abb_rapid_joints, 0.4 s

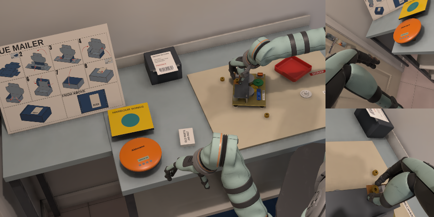R joints 7 66 -22 108 48 -75 89, 426 -440 68, 0 0 -100, 87 -49 0, 9, tips 12 24 105, 13 55 106, 5 37 61. L joints 19 -5 -19 131 43 -146 74, 392 102 194, 0 0 -100, -100 0 0, 81, tips 13 10 103, 18 -89 104, 3 -89 105. Torso joints 329. Base. Camera 83 775 1222, 33 -62 -71, -92 -40 -8
T_ROB_R: MoveAbsJ [7.0,66.1,-21.9,108.0,48.4,-75.5,88.6], vmax, fine, tool0;
T_ROB_R: g_MoveTo 9.5;
T_ROB_R: Set_thumb [12.4,23.7,104.5];
T_ROB_R: Set_index [12.7,55.0,105.5];
T_ROB_R: Set_middle [5.0,36.5,60.9];
T_ROB_L: MoveAbsJ [18.7,-5.5,-19.1,131.1,43.3,-146.5,73.9], vmax, fine, tool0;
T_ROB_L: g_MoveTo 80.6;
T_ROB_L: Set_thumb [12.8,10.3,103.3];
T_ROB_L: Set_index [17.8,-89.0,104.3];
T_ROB_L: Set_middle [3.4,-89.5,105.3];
Set_torso [328.9];
Set_base [0.0,0.0,0.0];

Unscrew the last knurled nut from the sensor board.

T_ROB_R: MoveAbsJ [7.0,66.0,-22.0,108.0,48.5,-75.6,88.5], vmax, fine, tool0;
T_ROB_R: g_MoveTo 2.0;
T_ROB_R: Set_thumb [12.5,28.8,104.5];
T_ROB_R: Set_index [12.6,49.0,105.5];
T_ROB_R: Set_middle [5.1,36.6,62.5];
